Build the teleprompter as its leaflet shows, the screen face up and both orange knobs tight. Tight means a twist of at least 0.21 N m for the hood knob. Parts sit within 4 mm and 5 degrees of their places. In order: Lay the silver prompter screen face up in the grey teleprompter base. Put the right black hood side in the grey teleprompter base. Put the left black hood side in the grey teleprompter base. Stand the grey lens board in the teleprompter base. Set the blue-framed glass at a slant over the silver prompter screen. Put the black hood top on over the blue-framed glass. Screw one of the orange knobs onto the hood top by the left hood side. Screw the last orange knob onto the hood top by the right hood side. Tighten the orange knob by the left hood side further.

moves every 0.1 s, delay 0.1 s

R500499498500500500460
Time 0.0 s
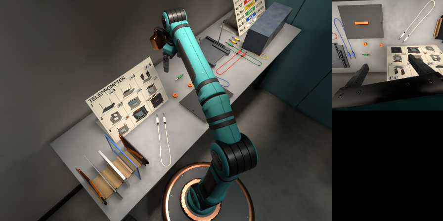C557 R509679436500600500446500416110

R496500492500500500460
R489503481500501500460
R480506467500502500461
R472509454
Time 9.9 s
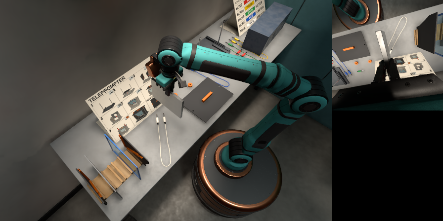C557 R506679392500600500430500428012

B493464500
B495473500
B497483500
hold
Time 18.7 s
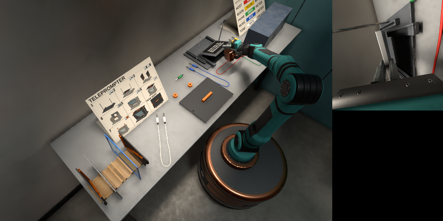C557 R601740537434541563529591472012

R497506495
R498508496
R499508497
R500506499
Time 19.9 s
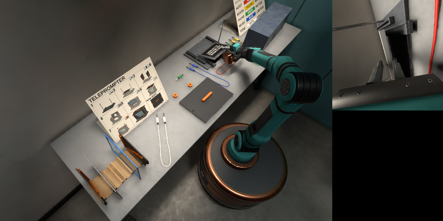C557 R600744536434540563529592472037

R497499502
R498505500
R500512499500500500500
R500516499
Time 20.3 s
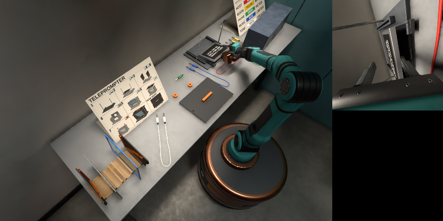C557 R599745537434540563529592472067

R501516499
R500513498
R500510499
R500506499
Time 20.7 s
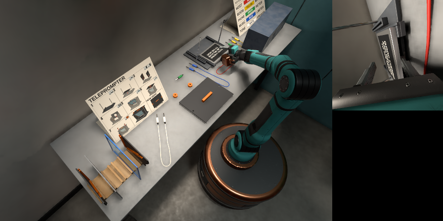C557 R599751537434540563529592472067

hold
hold
hold
R506500490501499500500
R511498480502497500500
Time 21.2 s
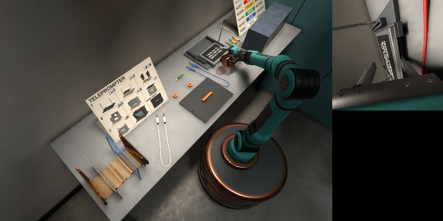C557 R599751537434540563529592472065

R504491469506492499500
R491484464509487498500
R478480462513482497500
R472480462514480497466
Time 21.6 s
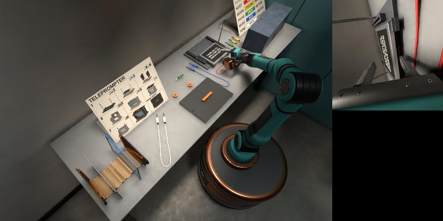C557 R600750529430538561532593479066

R470480461515479497500
R469480461514479497500
R469481461514479497500
R470483461514479498500
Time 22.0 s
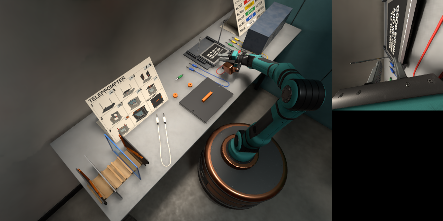C557 R591744517419532549537593502032

R470485461515479498500
R469486460515479498500
R469488460515479497500
R469489459515479497500
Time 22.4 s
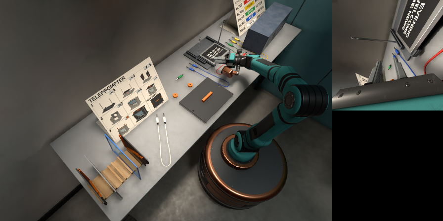C557 R580739504410527534537589526032

R470490459515479498500
R470491459515479498500
R471491459515479498500
R471492460515479498500
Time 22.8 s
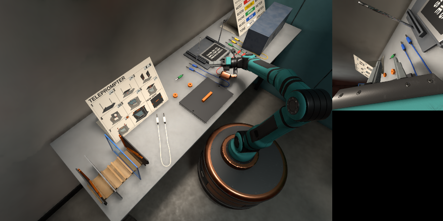C557 R570736491405526517531582548032

R471492459515479498500
R471492460514479498500
R471491459515479498500
R472491460515479498500
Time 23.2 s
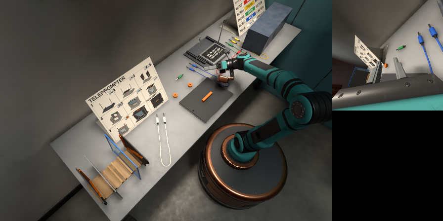C557 R560733478404527499520571568032

R472492460515479498500
R472492460515479498500
R472492461515479498500
R473492461515479498500
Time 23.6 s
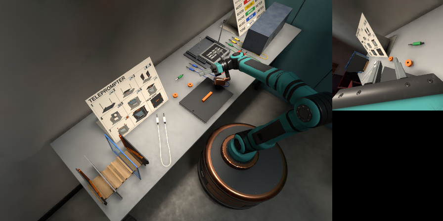C557 R551731465407531482504558581032

R473492461515479499500
R473492461515479499500
R473492460515479499500
R474492461515479499500
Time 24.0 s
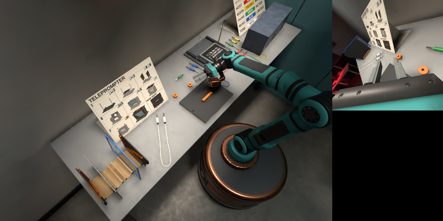C557 R541729453414538467485543589032

R474492461515480499500
R474493462514480499500
R474493462514479499500
R474493462515479499500
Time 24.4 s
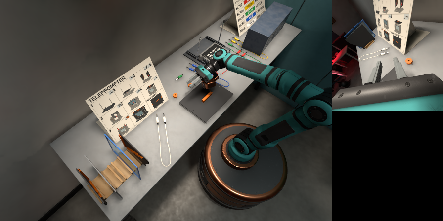C557 R532727440423546455465528589032

R474493462515479499500
R474493462515479499500
R474493463514479500500
R473493464514479500500
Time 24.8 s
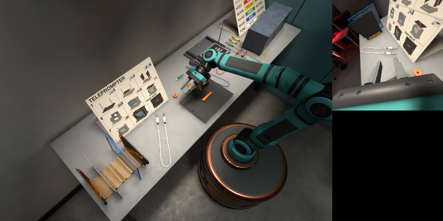C557 R524725428436555447444515582032

R473493464514479500500
R474493464515480500500
R474493464514480500500
R475492464514480500500
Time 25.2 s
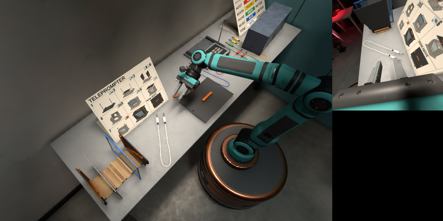C557 R515723416450565443426503568032

R474492464514479500500
R475493465514479500500
R474493465514479500500
R475493466514479500500
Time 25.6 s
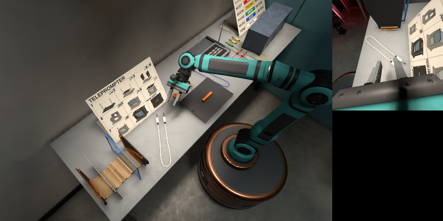C557 R506721404464575444412493548032

R474493466514479500500
R475493466514479501500
R474493466513479501500
R474493466513479501500
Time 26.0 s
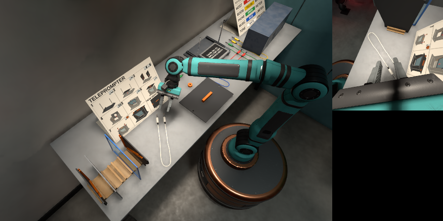C557 R497719393477584450404488524032

R474493467513479500500
R474493467513479500500
R474492467513479500500
R474492467513479501500
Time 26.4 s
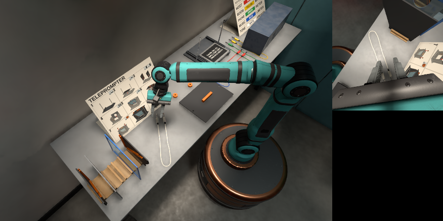C557 R488717382488591459401486498032

R474492468513479501500
R474493468513479501500
R473493468513479500500
R473493468513479501500
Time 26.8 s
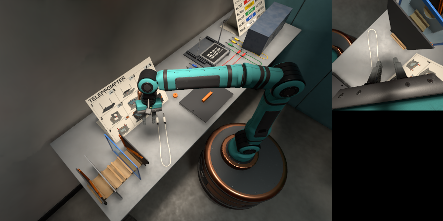C557 R479715372496596472405488472032

R473493468513479501500
R473494469513479501500
R473494469513479500500
R474495470512480500500
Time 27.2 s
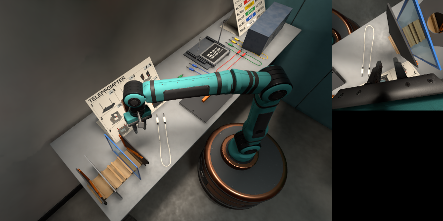C557 R469713361501599487415494448032

R477496473510482500500
R482497479508486501500
R489498487505491501500
hold
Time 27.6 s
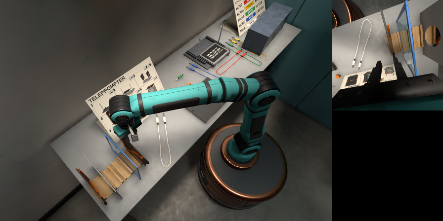C557 R461712352502600500428502431032

hold
hold
R498509497500500500500
R496519495
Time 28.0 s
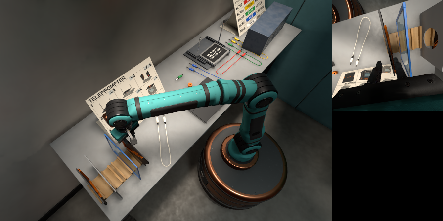C557 R459712350502600502430503428032

R496531495
R498536498
R501534500
R502529501500500500500
